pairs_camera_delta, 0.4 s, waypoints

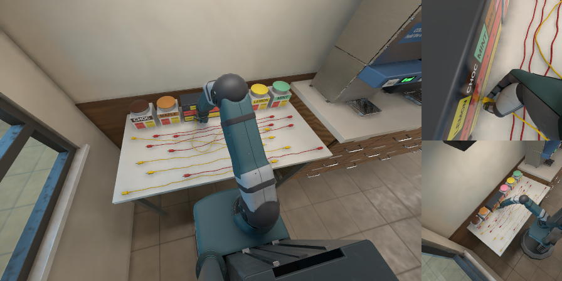R -99 -146 953, -69 0 73, 68 36 64, 1, tips 13 36 124, 16 59 125, 7 45 63. Base. Head -12 55. Camera 733, 0 -57 -82

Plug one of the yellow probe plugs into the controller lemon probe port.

position x=-4 y=-9 z=+5 rotation rx=-0.7 ry=+0.6 rz=+0.9 grip=-1 thumb thumb_x=+7 thumb_y=+24 thumb_z=-10 index index_x=+5 index_y=-24 index_z=-11 middle middle_x=+0 middle_y=+0 middle_z=+0 | base forward=+0 left=+0 turn_left=+0.0 | head pan=+0.1 tilt=-0.1
